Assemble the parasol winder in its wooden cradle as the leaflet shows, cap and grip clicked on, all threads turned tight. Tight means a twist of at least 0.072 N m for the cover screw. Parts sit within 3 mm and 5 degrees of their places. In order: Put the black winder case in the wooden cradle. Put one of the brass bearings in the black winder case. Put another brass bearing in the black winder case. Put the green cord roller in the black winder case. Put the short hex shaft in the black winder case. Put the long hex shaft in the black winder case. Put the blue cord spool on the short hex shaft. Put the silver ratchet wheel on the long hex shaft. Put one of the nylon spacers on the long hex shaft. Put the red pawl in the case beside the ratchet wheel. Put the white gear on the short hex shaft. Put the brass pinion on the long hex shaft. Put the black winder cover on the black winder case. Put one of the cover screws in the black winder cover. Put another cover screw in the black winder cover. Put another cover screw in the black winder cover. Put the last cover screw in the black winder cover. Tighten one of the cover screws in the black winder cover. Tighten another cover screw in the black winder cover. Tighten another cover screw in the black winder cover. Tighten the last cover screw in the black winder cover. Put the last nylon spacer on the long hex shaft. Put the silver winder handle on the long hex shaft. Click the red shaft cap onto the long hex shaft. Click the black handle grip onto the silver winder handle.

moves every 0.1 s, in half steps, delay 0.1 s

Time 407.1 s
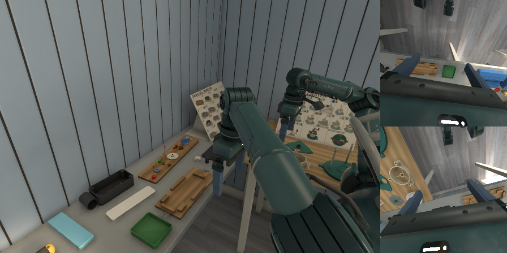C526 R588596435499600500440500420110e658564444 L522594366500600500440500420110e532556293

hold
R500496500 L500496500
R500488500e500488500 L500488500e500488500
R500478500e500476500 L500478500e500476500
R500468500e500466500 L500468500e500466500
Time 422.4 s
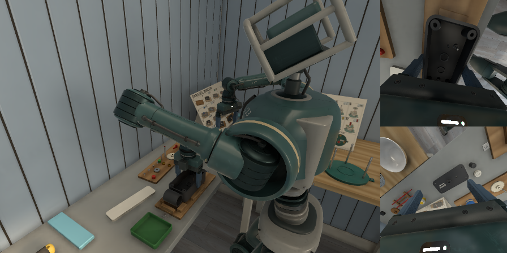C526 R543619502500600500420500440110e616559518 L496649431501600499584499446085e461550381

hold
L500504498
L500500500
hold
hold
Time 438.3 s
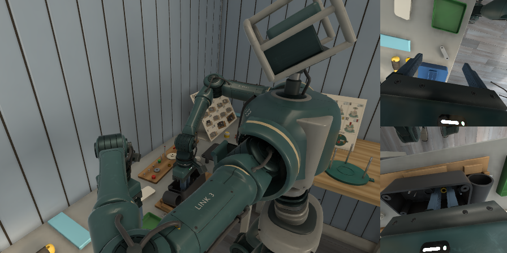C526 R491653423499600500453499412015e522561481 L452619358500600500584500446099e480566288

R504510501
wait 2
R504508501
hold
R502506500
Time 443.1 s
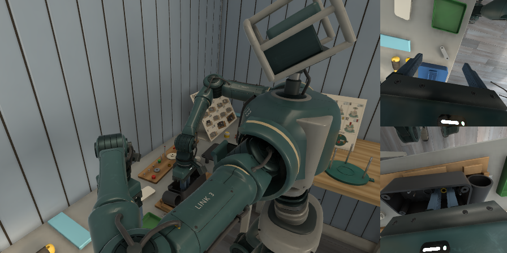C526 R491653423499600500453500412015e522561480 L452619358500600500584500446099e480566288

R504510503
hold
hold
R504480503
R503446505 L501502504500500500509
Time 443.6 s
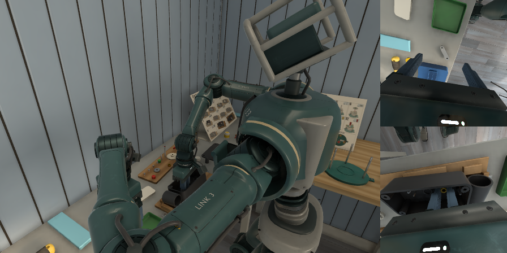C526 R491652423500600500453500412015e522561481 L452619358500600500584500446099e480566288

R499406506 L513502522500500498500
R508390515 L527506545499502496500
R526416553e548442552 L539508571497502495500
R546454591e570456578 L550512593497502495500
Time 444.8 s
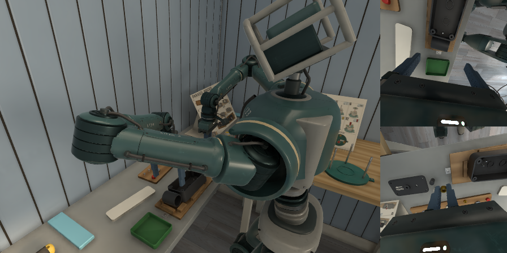C526 R518627473500600499453499412015e569545516 L480626408510599493582487444108e454548340

R535496571e579514515 L552514593499502494500
R523498546 L545518584497500495500
R510500524 L534528564499500496500
R503500509 L523538544
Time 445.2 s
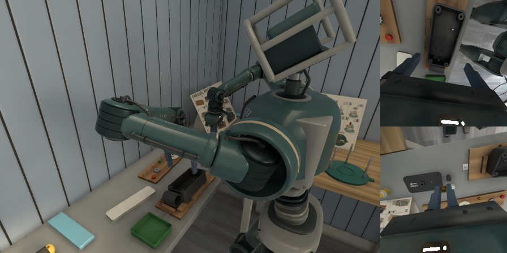C526 R525626486500600500453500412015e587549520 L491629427514598490581483444108e455550364

L512542524
L504536511500500500500
L502522502
hold
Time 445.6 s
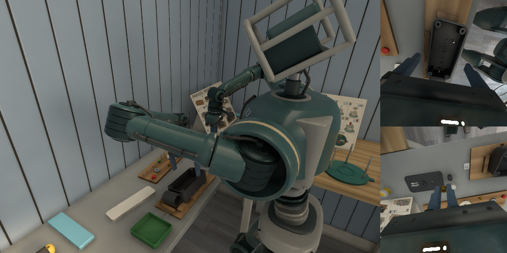C526 R525626486500600500453500412015e588549520 L494637432515598490580482443108e456555373

hold
hold
hold
L502520498
L507540497
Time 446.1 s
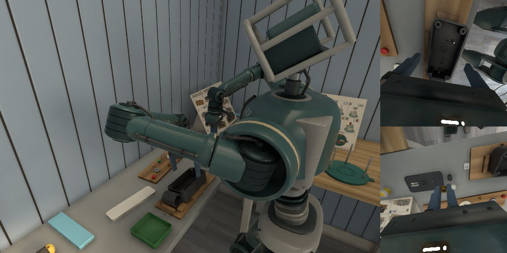C526 R525626486500600500453500412015e588549520 L494638432515598490580482443108e456556373

L507546497498502500500e502520514
L507542497e502516512
L505536497
L505528497
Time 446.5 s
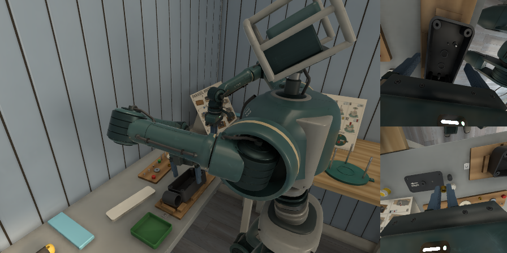C526 R525626486500600500453500412015e588549520 L495646431515598489580481443108e456560376

L503514496
hold
L500500500
L500500502500500500460
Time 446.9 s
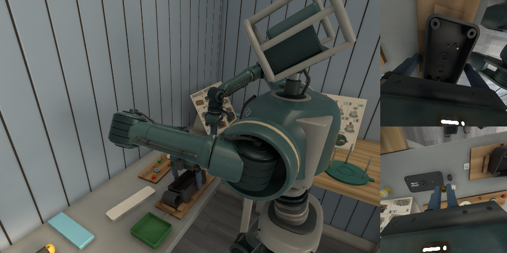C526 R525626486500600500453500412015e588549520 L496650430515598489580481443108e456562376

L500500500500500500460
L500500500500500500460
L500500500500500500460
L500500500500500500460
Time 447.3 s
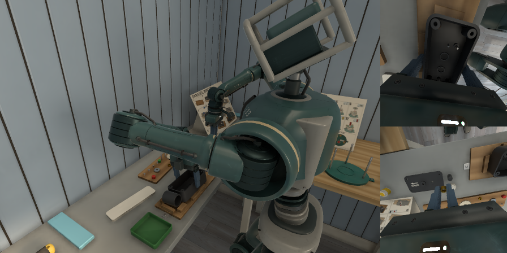C526 R525626486500600500453500412015e588549520 L496650430515598489580481443085e456562377

L500500500500500500490
L500500500500500500490
L500500500500500500490
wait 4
L500494500
L500490500502500500500
L500488502505498507500
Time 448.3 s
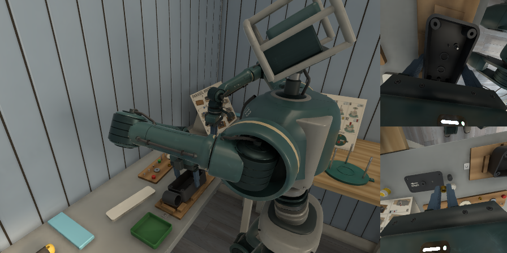C526 R525626486500600500453500412015e588549520 L496650430515598489580481443084e456562376

L500490502510496514500
L500492502511494518500
L498492502510496516500
L498492502506496511500
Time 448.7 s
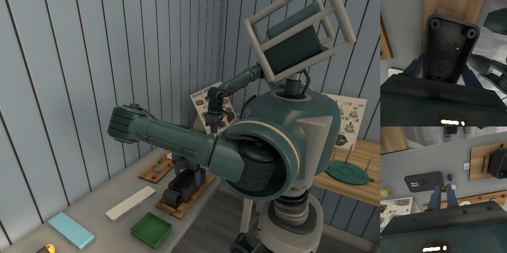C526 R525626486500600500453500412015e588549520 L495648431506600497583494445084e457558376

L498494502505498509500
L500496500
L502498500502500502500
hold
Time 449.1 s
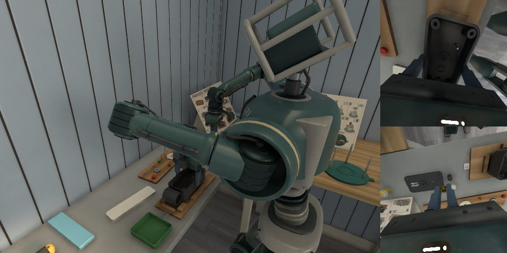C526 R525626486500600500453500412015e588549520 L495647431500600500584500445084e457556377

hold
L500508500
L500516500
L498518498
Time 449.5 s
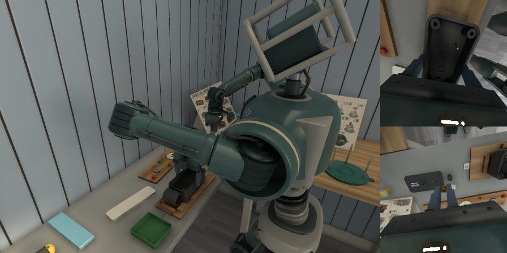C526 R525626486500600500453500412015e588549520 L495648431500600500584500445084e457556377

L498516498
L500512500
L500510500498498502500
hold
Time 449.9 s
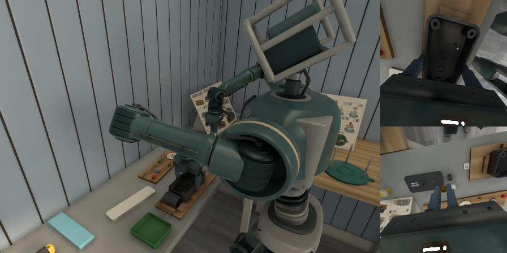C526 R525626486500600500453500412015e588549520 L495652431500600500584500446084e457558378

hold
hold
L500502500500500500514
hold
hold
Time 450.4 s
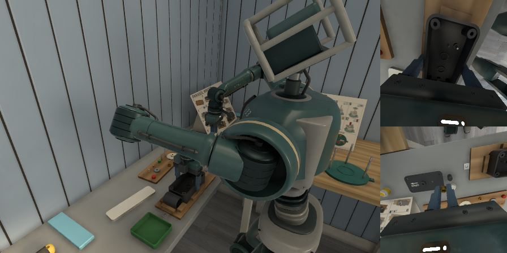C526 R525626486500600500453500412015e588549520 L495652431500600500584500446084e457559378

hold
hold
hold
L500484500
L500458500e501470492
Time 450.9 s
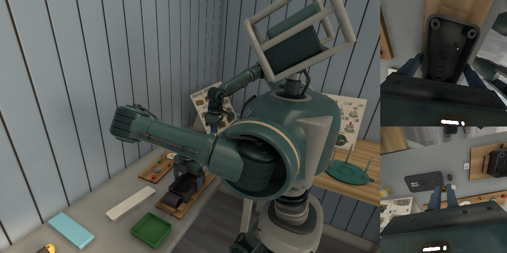C526 R525626486500600500453500412015e588549520 L495652431500600500584500446098e457559378

L498426498e501450480
L495398491e500436462
R497490493 L487388478e499436443
R491468482 L478390460e498438423
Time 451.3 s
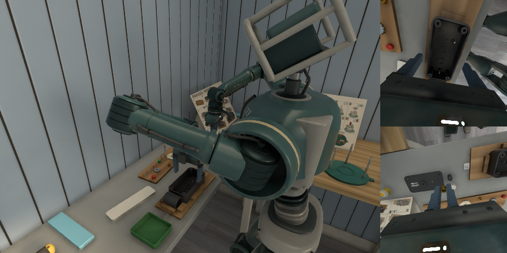C526 R525627486500600500453500412015e588549520 L495638430500600500584501446098e458549374

R476464458502500502500 L465406440
R458480424503500505500 L454426420500500498500
R445496404503500507500e395468471 L446452406
R440500397505500509500e387468460 L440472397
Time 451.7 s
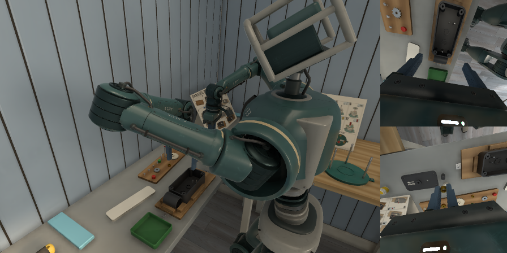C526 R520621477498600501453500412015e579545518 L488617418500600501584501446098e457539353

R440498397504500513500e389474448 L438488393
R440500395506500515500 L438498393
R442504397506500515500 L438502393
R442510397506500513500 L436502392
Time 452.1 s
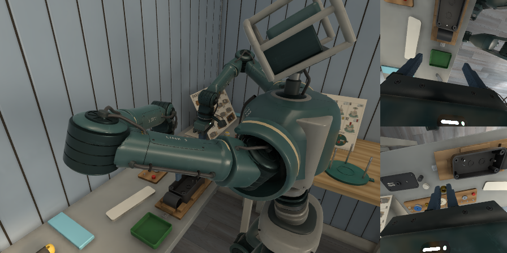C526 R507621455490599506453501412015e555539507 L474613396500600501584501446098e460544323

R445522404504500511500e406502416 L436502392e556554390
R452540411505498509500 L437502391e562558403
R459558427503498509500 L440506397
R467576442 L446512408
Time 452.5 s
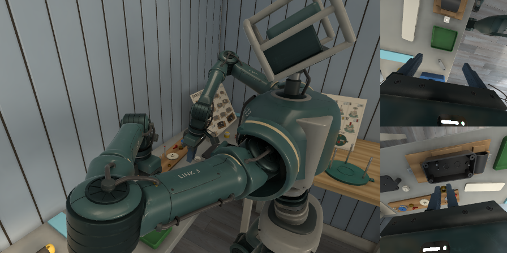C526 R495626434483598510453501412015e534539490 L461613373500600501584501446098e471556298

R476586460 L458520432
R486588475 L476530462
R494576489 L488528484
R499554496 L497514495498500500500
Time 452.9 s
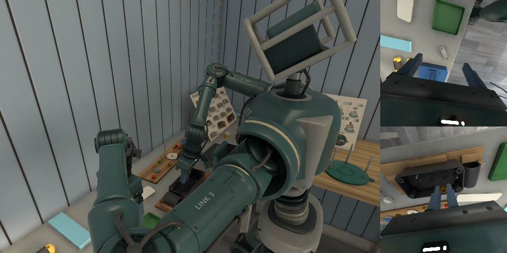C526 R490643425481598511453500412015e523551479 L452617358500600501584501446098e480566288

R500532498
R500514500
hold
hold
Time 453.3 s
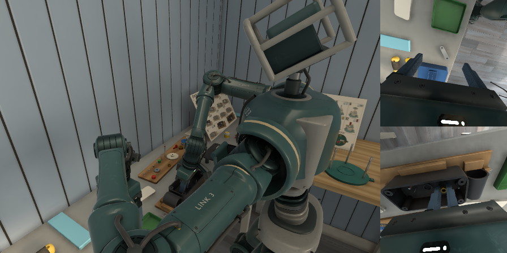C526 R489651424480598510453500412015e521556477 L452619358500600500584500446098e481566288

R500508500
R500516500
R500518500
R500514500
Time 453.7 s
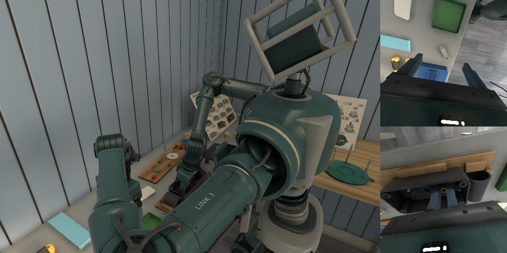C526 R489654424481598510453500412015e520558477 L452619358500600500584500446098e480566288

hold
R500504500
hold
hold
R500502500
hold
R500500502
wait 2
R500502498
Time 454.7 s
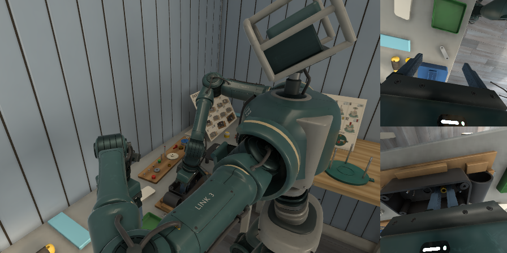C526 R489655424480598510453500412015e520559477 L452619358500600500584500446098e480566288

hold
hold
R502502500
hold
hold
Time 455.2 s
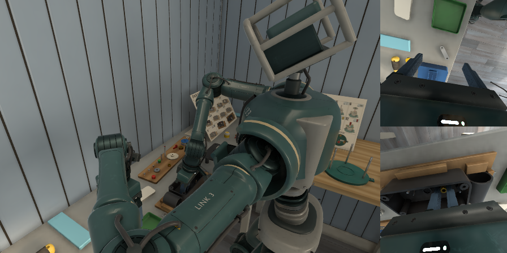C526 R490655424480597510453500412015e520559476 L452619358500600500584500446098e480566288

R500502502
hold
R498502502
hold
hold
R500502500
R500504500
hold
hold
R500502500
hold
R498500500
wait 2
R500502502
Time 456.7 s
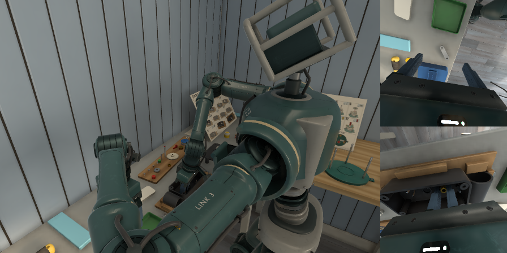C526 R489655424481598510453500412015e520559477 L452619358500600500584500446098e480566288

R502502502
hold
R504502501
R502502498
R501502496
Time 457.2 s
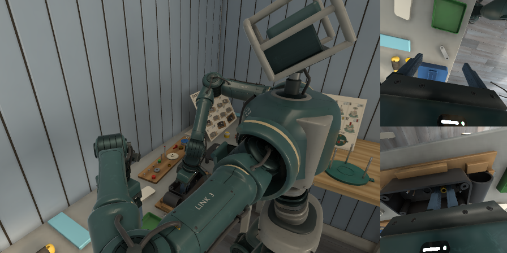C526 R490655424480598510453500412015e520559477 L452619358500600500584500446098e480566288

hold
R496500499
R496500501
R495502503
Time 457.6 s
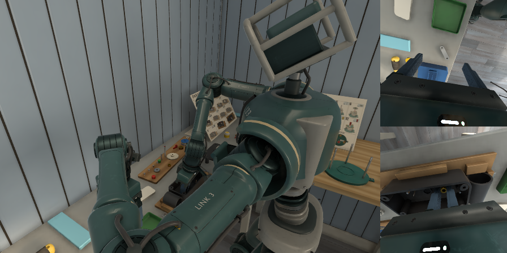C526 R490655424481598510453500412015e520559476 L452619358500600500584500446098e480566288

R499502504
R501502504
R504502503
R502502500
